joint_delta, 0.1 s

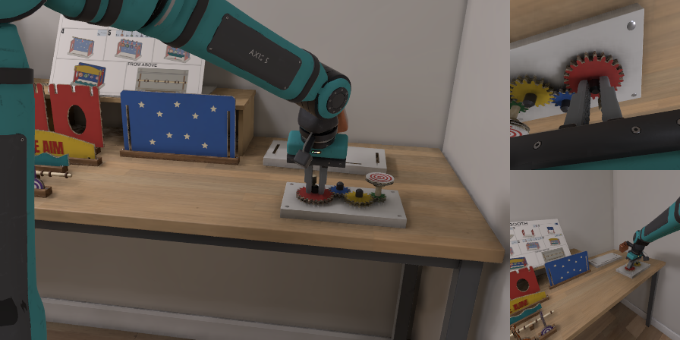R joints 27 2 114 14 50 -44, 647 -252 826, 31 5 -95, -16 99 0, 14. Camera -252 -441 1210, 88 31 -36, 34 -94 2

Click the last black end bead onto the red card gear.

R501498497499506502486
